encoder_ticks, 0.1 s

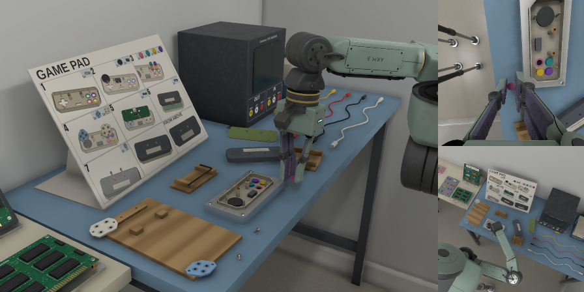R joints 89 96 -70 140 -68 94 -34, 507 -75 54, 1 8 -100, 100 -5 0, 13. Torso joints 570. Base. Camera 152 703 487, 52 -75 -41, -82 -57 0
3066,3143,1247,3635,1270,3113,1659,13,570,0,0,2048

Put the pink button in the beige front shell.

3028,3186,1245,3602,1284,3083,1811,9,570,0,0,2048
